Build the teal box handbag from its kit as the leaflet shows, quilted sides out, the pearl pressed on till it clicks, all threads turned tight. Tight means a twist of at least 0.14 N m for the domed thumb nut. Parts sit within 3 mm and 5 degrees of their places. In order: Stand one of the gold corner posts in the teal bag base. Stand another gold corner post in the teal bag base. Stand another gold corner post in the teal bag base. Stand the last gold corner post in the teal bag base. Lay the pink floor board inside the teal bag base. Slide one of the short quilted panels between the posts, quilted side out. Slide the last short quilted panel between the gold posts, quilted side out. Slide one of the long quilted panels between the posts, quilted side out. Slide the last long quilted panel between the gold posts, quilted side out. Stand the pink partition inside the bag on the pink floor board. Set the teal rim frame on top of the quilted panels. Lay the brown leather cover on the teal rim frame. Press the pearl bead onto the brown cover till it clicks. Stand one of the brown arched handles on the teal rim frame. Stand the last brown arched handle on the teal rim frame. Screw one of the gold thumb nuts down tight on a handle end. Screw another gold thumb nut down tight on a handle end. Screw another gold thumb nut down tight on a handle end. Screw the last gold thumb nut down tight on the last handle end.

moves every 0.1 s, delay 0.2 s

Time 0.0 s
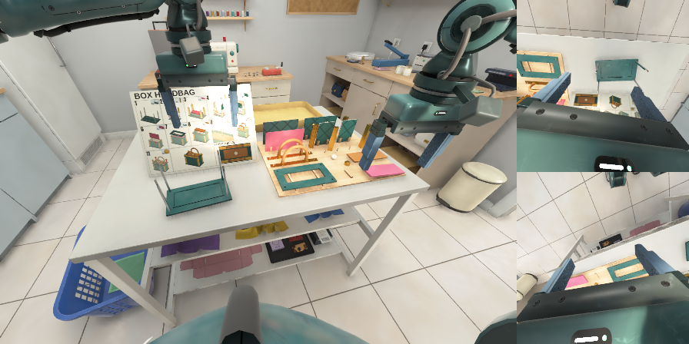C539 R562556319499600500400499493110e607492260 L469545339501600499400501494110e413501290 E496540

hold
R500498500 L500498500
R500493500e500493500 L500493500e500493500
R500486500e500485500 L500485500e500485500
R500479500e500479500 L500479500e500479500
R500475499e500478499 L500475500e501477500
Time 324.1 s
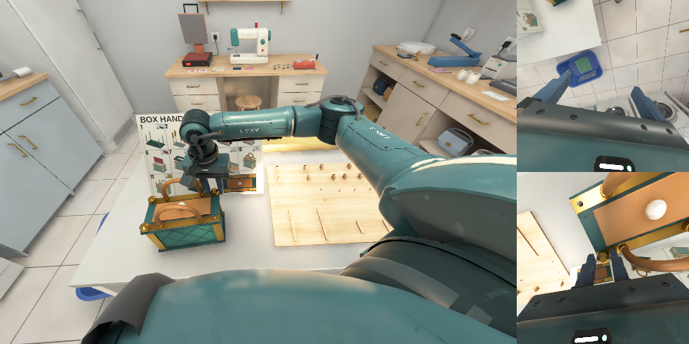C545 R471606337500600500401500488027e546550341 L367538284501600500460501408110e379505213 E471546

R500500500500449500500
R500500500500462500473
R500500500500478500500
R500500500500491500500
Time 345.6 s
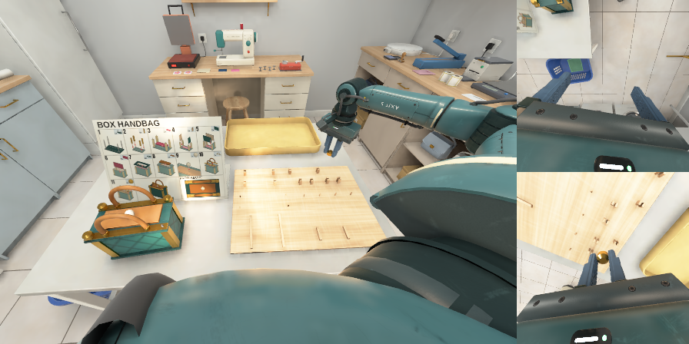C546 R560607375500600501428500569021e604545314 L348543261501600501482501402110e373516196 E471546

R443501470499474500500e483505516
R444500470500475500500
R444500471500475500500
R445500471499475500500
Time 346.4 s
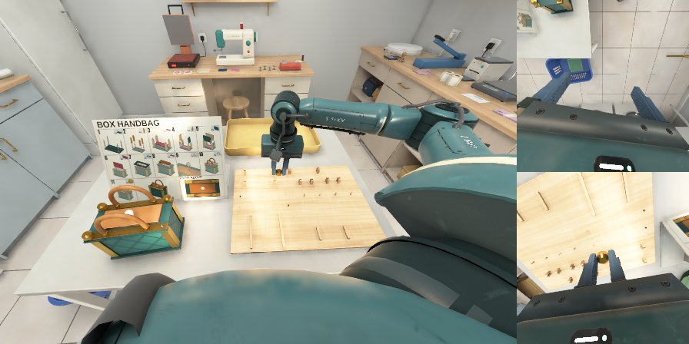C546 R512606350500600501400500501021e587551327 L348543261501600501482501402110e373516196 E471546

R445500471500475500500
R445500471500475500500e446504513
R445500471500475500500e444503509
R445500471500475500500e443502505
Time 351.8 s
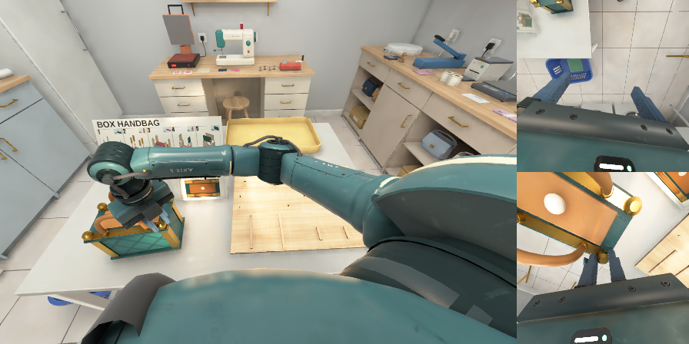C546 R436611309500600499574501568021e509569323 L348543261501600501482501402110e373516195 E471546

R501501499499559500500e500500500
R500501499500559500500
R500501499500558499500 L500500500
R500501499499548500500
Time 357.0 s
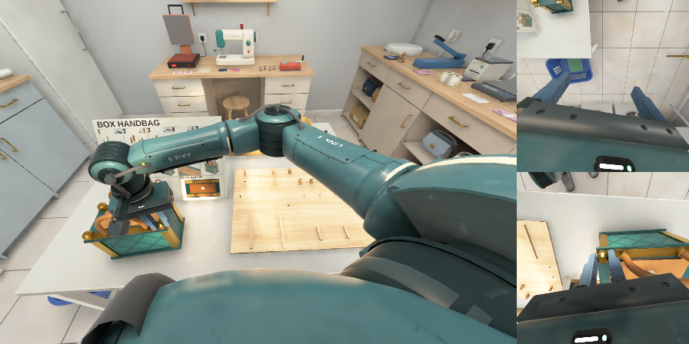C546 R436611309500600499402500478021e509553329 L348543261501600501482501402110e373516196 E471546

R501500500500561499500
R501500500500561499500
R501500500500561499500
R501500500500561499500
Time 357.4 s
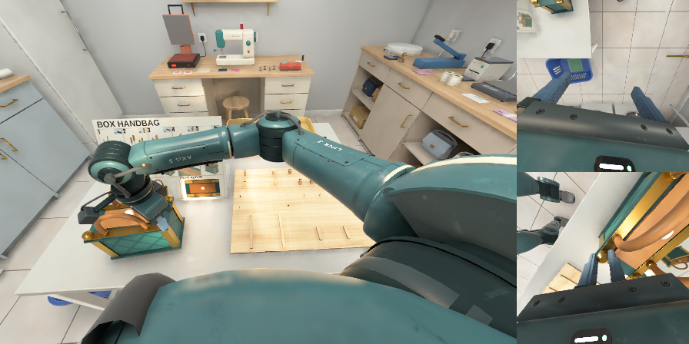C546 R436611309500600499422501562020e510556328 L348543261501600501482501402110e373516196 E471546

R501500500500561499500
R501500500500561499500
R501500500500561499500e500511496
R501500500500561499500
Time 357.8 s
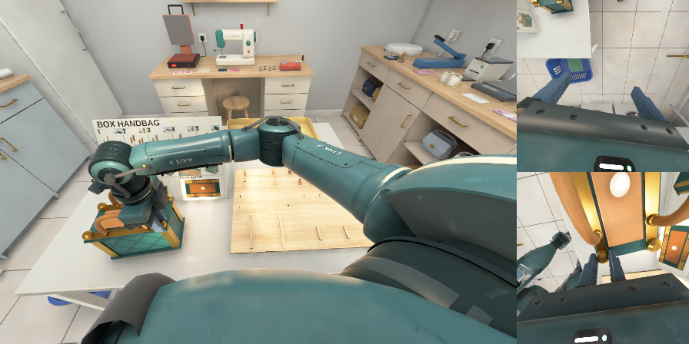C546 R436611309500600499499501600020e510558327 L348543261501600501482501402110e373516196 E471546

R501500499500561499500
R500500499500561500500
R500500499500561500500
R500500499500561500500
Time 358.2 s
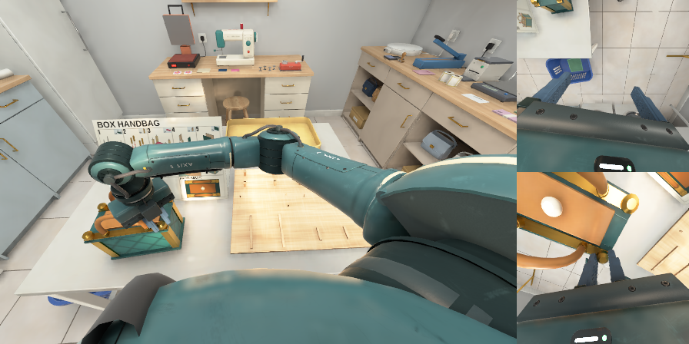C546 R436611309500600499577501564020e510563326 L348543261501600501482501402110e373516196 E471546

R500500499500561499500
R500500499500561499500
R500500499500560500500e499514493
R500500499500554500500
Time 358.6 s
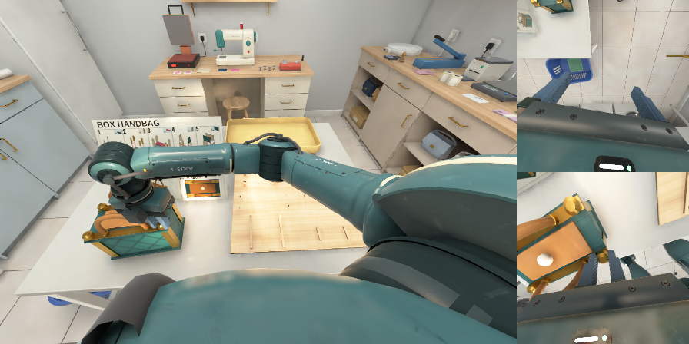C546 R436611309500600499600500491020e510567324 L348543261501600501482501402110e373516195 E471546

R500500499500542500500
R500500499500527500500
R500500499500512500500
hold
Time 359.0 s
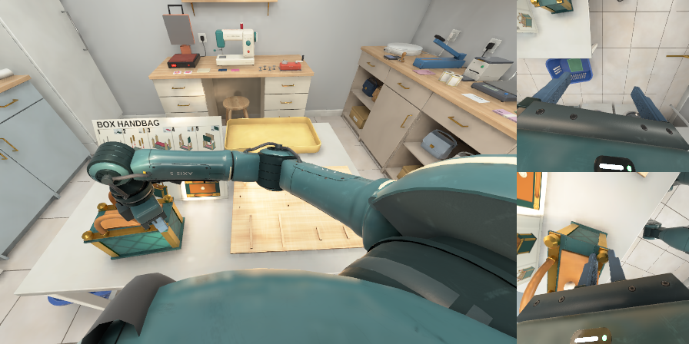C546 R436611309500600499562500421020e509572321 L348543261501600501482501402110e373516196 E471546

hold
R500500500499500500510
R500500500499500500507
R500500500500500500500
hold
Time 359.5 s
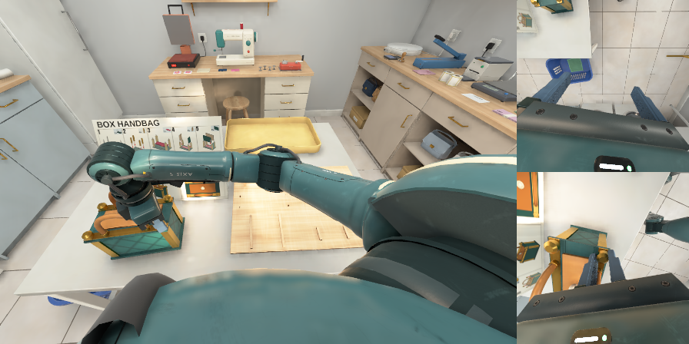C546 R436611309500600499557499418022e509572321 L348543261501600501482501402110e373516196 E471546

R500500500500498500500
R500500500500488500500
R500500500500475500500
R500500501500458500500
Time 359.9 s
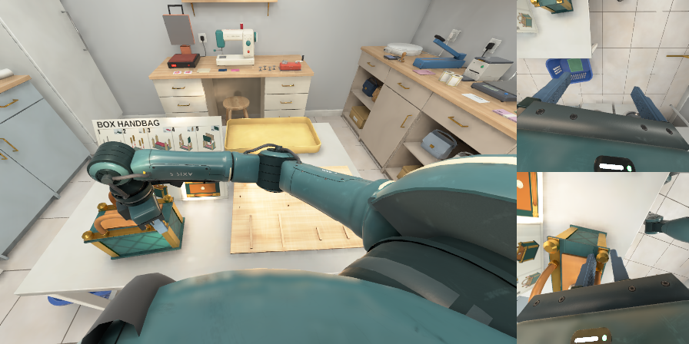C546 R436611309500600499558499418027e509572321 L348543261501600501482501402110e373516196 E471546

R500500501500446500500
R501500500500441500500
R500500500500439501500
R500500500499439501500
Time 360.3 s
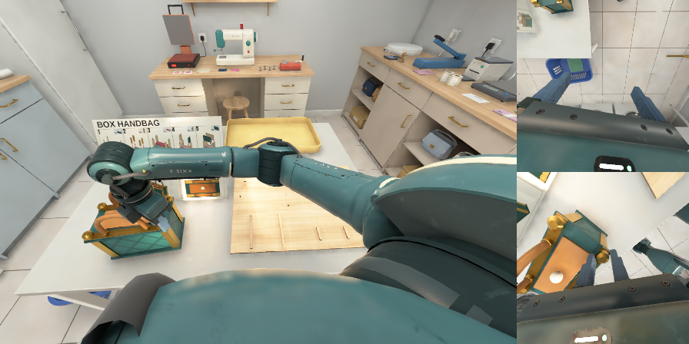C546 R436611309500600499592499461027e509569323 L348543261501600501482501402110e373516196 E471546

R500500500499439500500
R500499500500440500500e499491503
R500499500500439500500
R500500500500439501500
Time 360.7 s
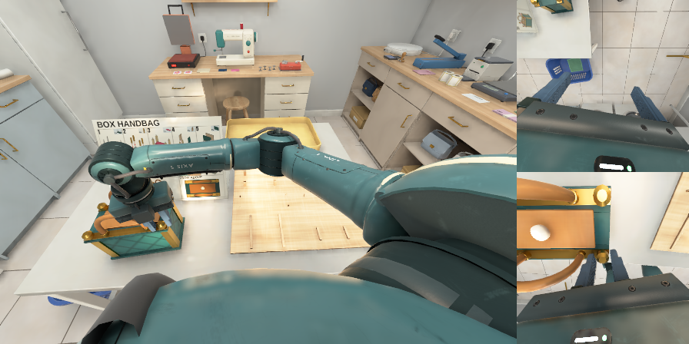C546 R436611309500600499588501547027e510564326 L348543261501600501482501402110e373516196 E471546

R500500501500439501500
R500500500500439500500
R500500500500439500500
R500500500499439500500
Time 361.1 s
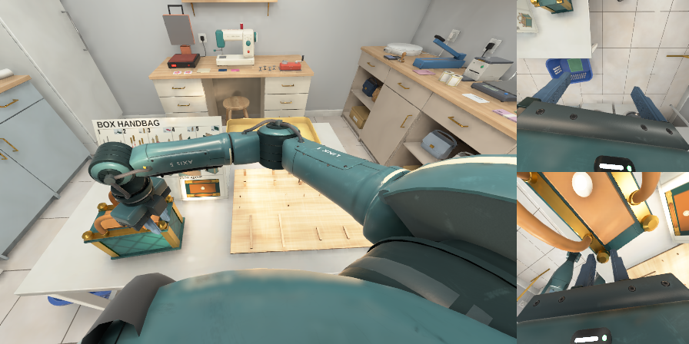C546 R436611309500600499519501598027e510560327 L348543261501600501482501402110e373516196 E471546

R500500500499440500500e500496501
R500499500500440500500
R500500500500439501500
R500500500500439500500
